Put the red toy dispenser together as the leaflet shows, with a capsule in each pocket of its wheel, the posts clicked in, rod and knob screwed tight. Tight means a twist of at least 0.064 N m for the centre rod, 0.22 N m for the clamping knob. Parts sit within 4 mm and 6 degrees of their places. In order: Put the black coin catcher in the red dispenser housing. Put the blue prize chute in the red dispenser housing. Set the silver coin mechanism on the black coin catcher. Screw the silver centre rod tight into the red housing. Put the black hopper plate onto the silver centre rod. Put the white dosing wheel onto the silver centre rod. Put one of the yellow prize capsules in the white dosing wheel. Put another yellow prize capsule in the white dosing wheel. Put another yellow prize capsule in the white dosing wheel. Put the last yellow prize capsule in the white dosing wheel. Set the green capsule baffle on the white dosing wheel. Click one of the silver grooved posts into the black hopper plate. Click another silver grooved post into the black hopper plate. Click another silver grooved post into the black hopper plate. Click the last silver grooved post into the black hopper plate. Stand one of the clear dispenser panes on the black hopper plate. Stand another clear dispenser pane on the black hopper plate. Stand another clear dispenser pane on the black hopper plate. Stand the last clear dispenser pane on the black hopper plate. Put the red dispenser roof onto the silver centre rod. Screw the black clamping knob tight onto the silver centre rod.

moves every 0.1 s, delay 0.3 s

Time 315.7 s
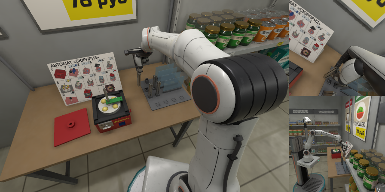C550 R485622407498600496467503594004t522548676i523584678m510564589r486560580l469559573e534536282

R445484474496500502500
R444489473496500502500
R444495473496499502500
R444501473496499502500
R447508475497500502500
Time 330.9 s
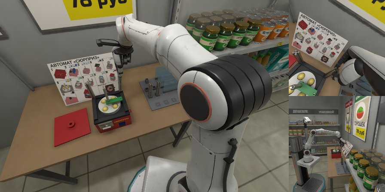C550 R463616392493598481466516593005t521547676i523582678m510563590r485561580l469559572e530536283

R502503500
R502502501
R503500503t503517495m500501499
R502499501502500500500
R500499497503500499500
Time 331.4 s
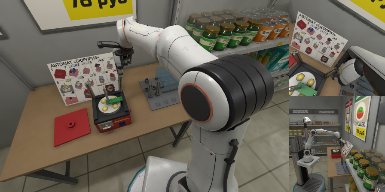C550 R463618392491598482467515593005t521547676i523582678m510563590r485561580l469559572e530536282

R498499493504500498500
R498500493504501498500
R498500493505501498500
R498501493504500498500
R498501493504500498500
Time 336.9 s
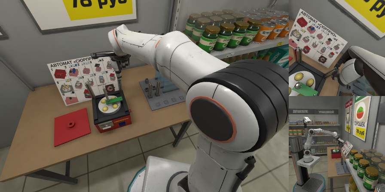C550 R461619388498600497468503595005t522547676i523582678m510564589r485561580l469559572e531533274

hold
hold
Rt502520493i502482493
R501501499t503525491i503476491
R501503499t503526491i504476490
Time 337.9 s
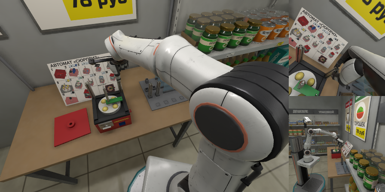C550 R460621387499600500468500595004t522548676i525582678m510564589r485561580l469559572e532533272

R501511498
hold
R501499500500500500500t502524492i502474489
R500498500
hold
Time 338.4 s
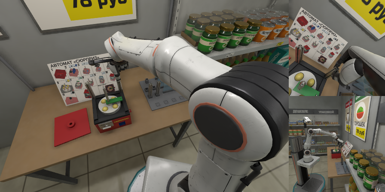C550 R460621387499600501469499595004t522547676i525581678m510564589r485561580l469559572e531533273

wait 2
R501499500500500500500
Rt503521493i504480492
R502499499t501508498i501492498
Rt500499500i500501500
hold
R501500500t500498500i500501500
Rt500498500i499502500
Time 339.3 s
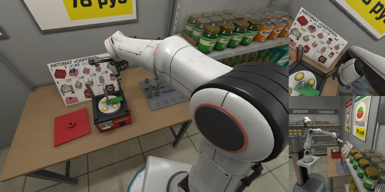C550 R460621387499600501469499595006t521546676i523582678m510564589r485561580l469559572e532533272

Rt500495500i499506500m500499502r500499501l500499501
R501499499t501489500i499512500m500498507r500500505l501497504
R501497499t500492500m500499505r500498505l501496505
R501493499t500497500m499499509r500498509l501498507
R502488499m499500506
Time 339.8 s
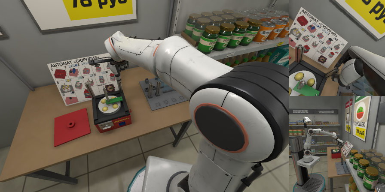C550 R460621387499600501469499595013t521541676i522588678m510563590r486560580l469559573e532533272

R506483500m499501506r500499507l501500503
R515483503m500500503r500500503l501500502
R531491507m500500503r500500503l501500503
R545502511m500500503
R553512513m500500503
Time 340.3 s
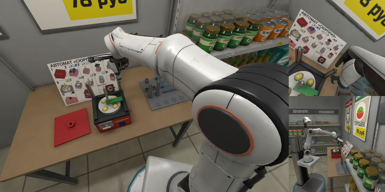C550 R462615387499600501469499595023t521536676i522597678m509562601r486557592l469555581e533532271

R556518514500499499500l500500501
R556520513
R557521513
R557522514
R555523513500500499500
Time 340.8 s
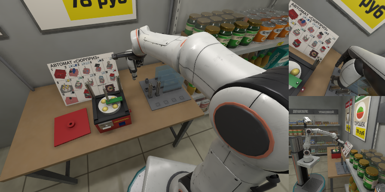C550 R488620394500600500468499595022t521536676i522597678m509562605r486557594l470555584e539532270

R552524512
R547526510
R533525507
R519524504
R508522501
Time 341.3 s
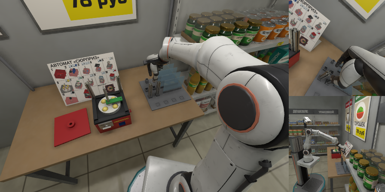C550 R518633402500600500467500594022t521536676i522597678m509562605r486557594l469555585e543533277

R502519499
R500514498
R499507499
R500502499
hold
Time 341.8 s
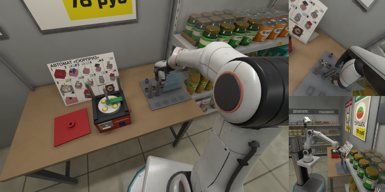C550 R525646404501600500467500595022t521536676i522597678m509562605r486557594l469555585e543535282

hold
hold
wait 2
R499499499
hold
hold
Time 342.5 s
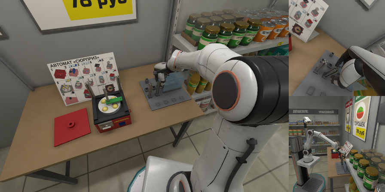C550 R525647404501600500468500595022t521536676i522597678m509562605r486557594l469555585e543535282

hold
Rt500503501i499496500
Rt500504501i499495500
Rt500505500i500494500
Rt500506500i500494500
Rt500505500i501494500
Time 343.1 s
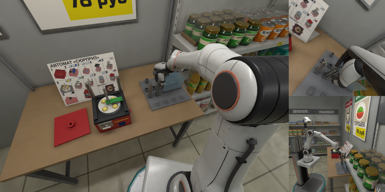C550 R524647404501600500468500595018t521538677i521594678m509562605r486557594l469555585e543535282

Rt500505500i501494500
Rt500505500i501494500
Rt500505500i500494500
Rt500502499i500497499
Rt501508497i501491497m500500498r500500498l501500498
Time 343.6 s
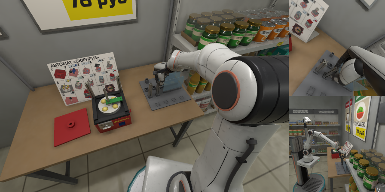C550 R524647404501600500468500595006t521546677i522585679m509562605r486557594l469555585e543535282

Rt501515495i502486494m500499495r500500496l501501496
Rt502519494i503483494r500500496
Rm500500495r500500496l501501496
Rm500500495r500500496l501501497
Rr500500496l501501497
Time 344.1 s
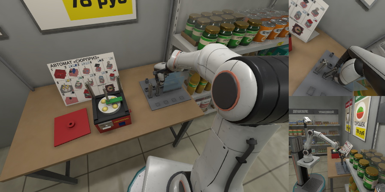C550 R524647404501600500468500595003t521547676i522582678m509561601r486557590l470556581e543535282

Rm500500496r500501496l500501497
Rt502517495m500500496r500501496l500501497
R501498499
R501494499m500500496r500501496l500501497
R501489497
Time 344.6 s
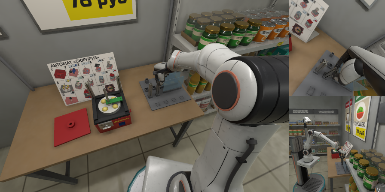C550 R524647404501600500468500595004t521547676i523583678m509562594r486558584l470558575e543535282

R500481494m500501497r499501497l500501498
R498474488
R495469475499500499500m500502499r499502499
R491467462499499498500
R486467453498499497500
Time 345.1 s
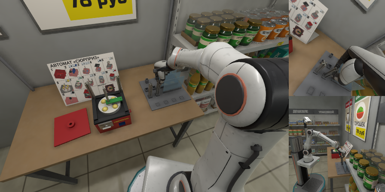C550 R524640401501600501468500595004t521547676i523583678m509563590r486559580l469559572e543533277

R482470449
R478472448497500498500
R474474448497500497500
R470476451497500497500
R465478452497499498500
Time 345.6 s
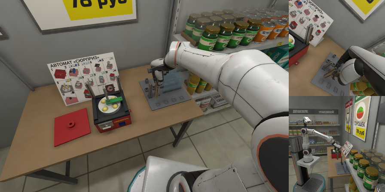C550 R516624377504600500467502595005t521548676i523583678m510564589r485560580l469559572e545530249

R461480455497499498500
R457483458496500498500
R452486461496500498500
R448488465497499498500
R445492471497499498500
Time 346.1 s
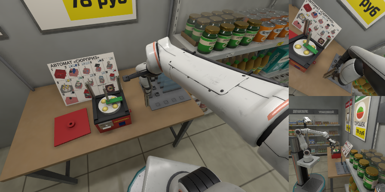C550 R497612352509600498468505595005t521548676i523583678m510564589r485560580l469559572e555533233

R442496475496499498500
R440499479
R439502484497500499500
R438505489497500498500
R437509494498499498500
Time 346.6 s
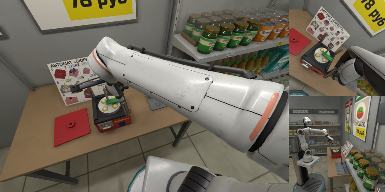C550 R467608336514599495468509594005t521548676i523583678m510564589r485560580l469559572e554531245

R441512499498499499500
R449513502
R463511503499500500500
R478507502
R491502501
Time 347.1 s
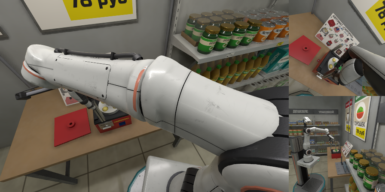C550 R435614333519598492468514594005t521548676i523583678m510564589r485560580l469559572e530532261

hold
hold
hold
hold
hold
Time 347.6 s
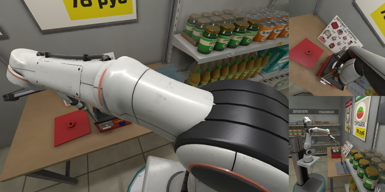C550 R429615334519598491468514594005t521548676i523583678m510564589r485560580l469559572e524533263

R501500500
hold
R501499500
hold
hold
